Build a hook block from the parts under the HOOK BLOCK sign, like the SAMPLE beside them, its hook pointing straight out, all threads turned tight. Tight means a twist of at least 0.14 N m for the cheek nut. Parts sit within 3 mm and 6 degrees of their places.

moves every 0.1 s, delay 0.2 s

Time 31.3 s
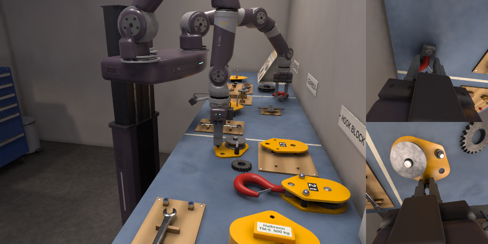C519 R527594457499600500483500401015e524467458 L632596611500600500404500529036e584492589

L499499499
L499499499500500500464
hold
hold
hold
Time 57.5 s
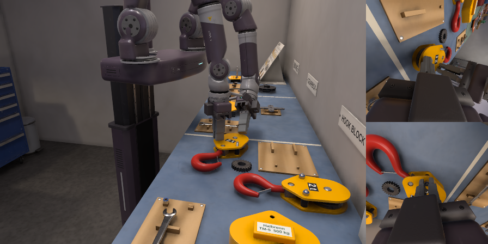C519 R527589457500600498477501597022e506465463 L549588467475564427451427453000e550484522

R499499500500496500500
R499499500500478500500
R499499500500458500500e501499500
R499499500500449501500
R499500500499446501500
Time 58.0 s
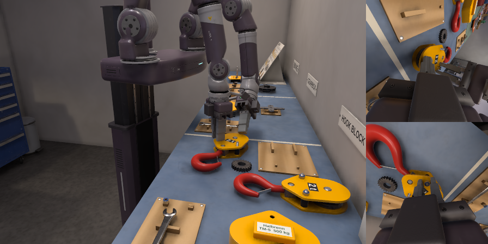C519 R527589457500600499455502589020e506465463 L549588467475564427451427453000e550484522

R499500500499446501500
R500499500500446501500e503498499
R499499500500447501500
R500499500500447500500
R500499500500447500500
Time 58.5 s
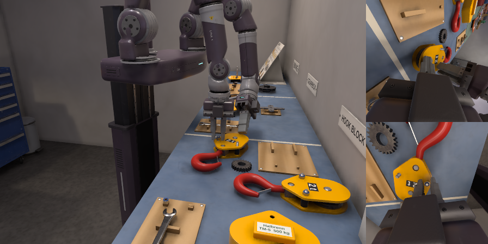C519 R527589457500600499400500510020e507465463 L549588467475564427451427453000e550484522

R499500500499447501500
R498500500499446501500
R499499500499447501500
R499499500499447501500
R499500500500446501500e508498498
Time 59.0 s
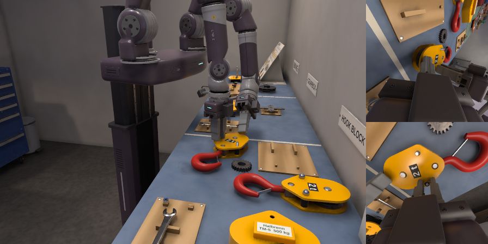C519 R527589457500600499438499421020e510464462 L549588467475564427451427453000e550484522

R499500501500446501500
R499499500500447501500
R499499500499447501500
R500499500499446500500
R499499500500448500500
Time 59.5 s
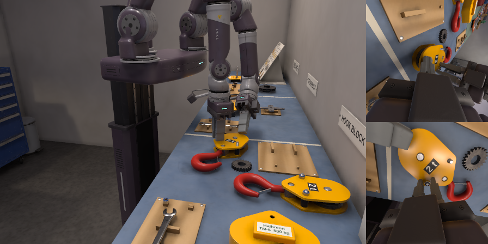C519 R527588457500600499534499406020e515463461 L549588467475564427451427453000e550484521

R499500500500448501500
R499500500499447501500
R499499501499447500500
R499499501500447500500
R499499500500448501500
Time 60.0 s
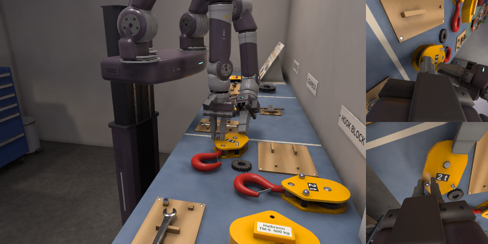C519 R527589457500600498598500479020e517462460 L549588467475564427451427453000e550484522

R499499500499447501500
R499499500499451500500
R499500500500469500500
hold
hold
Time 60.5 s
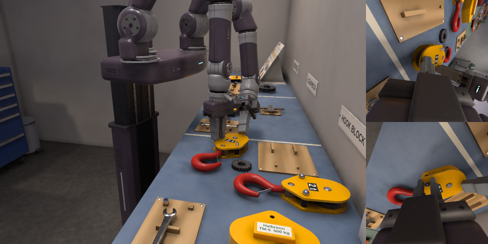C519 R527588457500600498575501567020e518462460 L549588467475564427451427453000e550484522

R499499500500501500480
hold
hold
hold
R499499501500504500500
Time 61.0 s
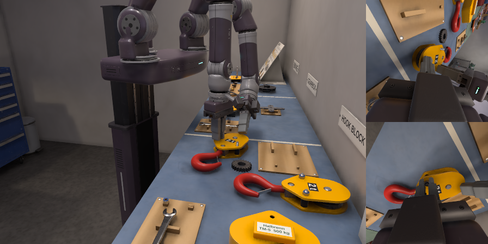C519 R527588457500600499572501569012e518462460 L549588467475564427451427453000e550484521

R499499501500522499500
R499499501500542499500
R499499500501552499500
R499499500501554499500
R499499500500554499500
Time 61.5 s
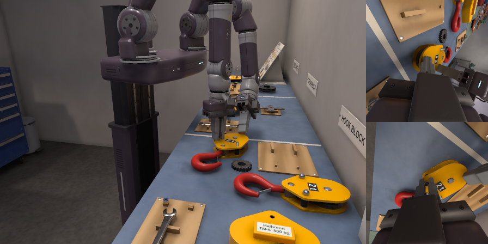C519 R527588457500600498594500533012e518462460 L549588467475564427451427453000e550484522

R499499500500553499500
R499499500501553499500
R499499500501553499500
R499499500500552499500
R499499500500552499500
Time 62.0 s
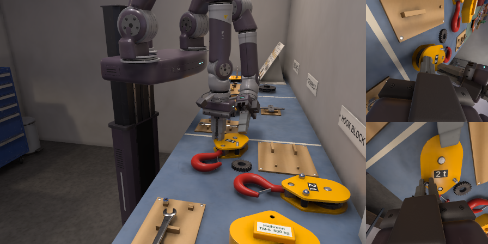C519 R527589457500600499578499437012e517462460 L549588467475564427451427453000e550484522

R499499500500553499500
R499499500500553498500
R499499500500552498500
R499499500501553499500
R499499500501553499500
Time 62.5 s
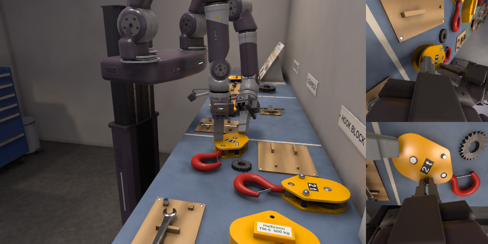C519 R527589457500600498488498401012e513463461 L549588467475564427451427453000e550484522

R499499500500553499500
R499499500500553499500
R499499501500553498500
R499499501500553498500
R499499501501553498500
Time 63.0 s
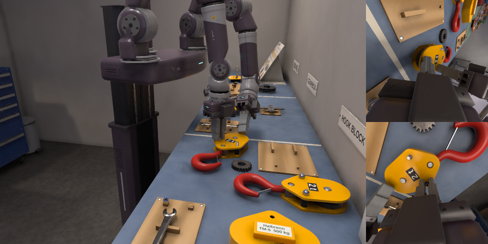C519 R527589457499600498410499456012e509464462 L549588467475564427451427453000e550484521

R499499501501553498500
R499499501501554499500
R499499501500554499500
R500499501500553498500
R500499501500552498500
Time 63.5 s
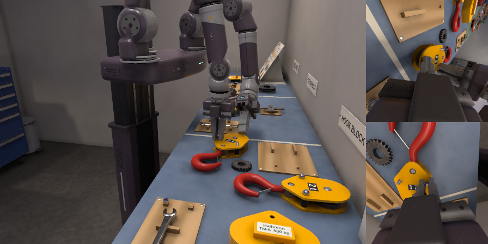C519 R527589457499600499415500553012e507465463 L549588467475564427451427453000e550484521

R500499500500550498500
R500499500500532499500
R500499500500511499500
hold
hold
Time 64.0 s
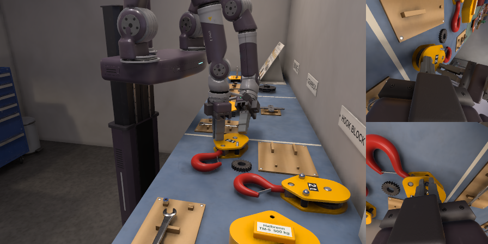C519 R527589457500600499476501597012e506465463 L549588467475564427451427453000e550484521

R500499500500500499510
R500499500500500499508
hold
hold
R499500500500496500500
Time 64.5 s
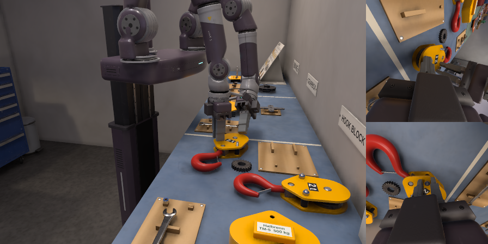C519 R527589457501600499477501597020e506465463 L549588467475564427451427453000e550484521

R499500500500477501500
R499499500499458501500e500499501
R499499501499449501500
R499499501500446501500
R499500500500446501500
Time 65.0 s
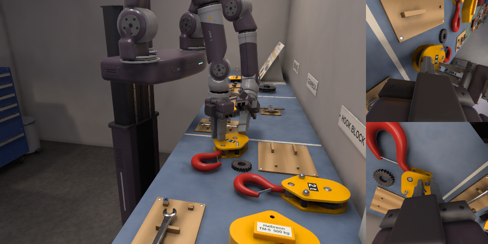C519 R527589457500600498438502579020e506465463 L549588467475564427451427453000e550484522

R499500500500446500500e502499499
R499500500500446500500
R499499500499447501500
R499499500499447501500
R499500500500446501500
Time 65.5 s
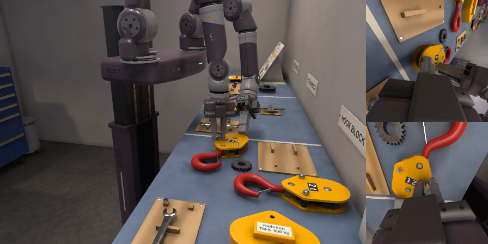C519 R527589457501600499401500490020e508465463 L549588467475564427451427453000e550484522

R499500500500447501500
R499499500499447501500
R499499500499446501500e503499500
R499500500500447501500
R499500500500447500500
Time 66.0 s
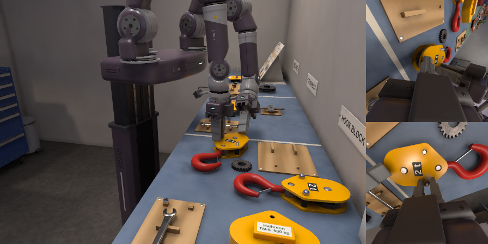C519 R527589457500600498456499410020e511464462 L549588467475564427451427453000e550484522

R499499500499446500500
R500499500499447501500
R500499501499447501500
R499500501500447501500
R499499500500447501500
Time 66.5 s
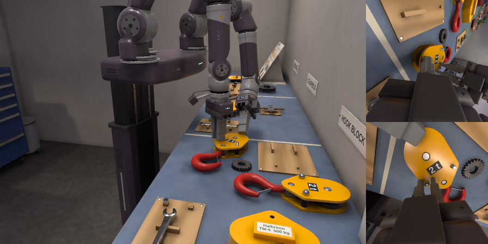C519 R527589457500600498552499415020e515463461 L549588467475564427451427453000e550484522

R499499500500448501500
R499499500499447500500
R499500500499447500500
R499500500500447500500
R499499501500447501500
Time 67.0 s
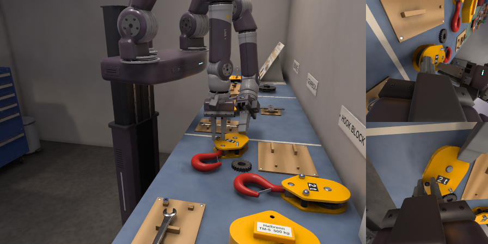C519 R527589457500600498600500498020e518462460 L549588467475564427451427453000e550484522

R499499500499451501500
R499500500500470500500
R499500500500490500500
hold
R499499500500501500480
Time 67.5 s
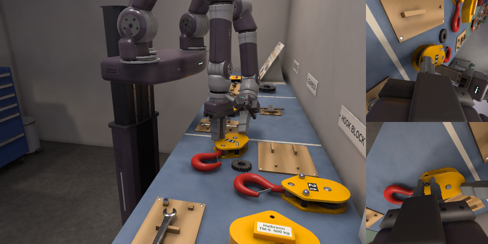C519 R527589457500600499572501569020e518462460 L549588467475564427451427453000e550484522

hold
hold
hold
R499499501500504499500
R499499500500522499500
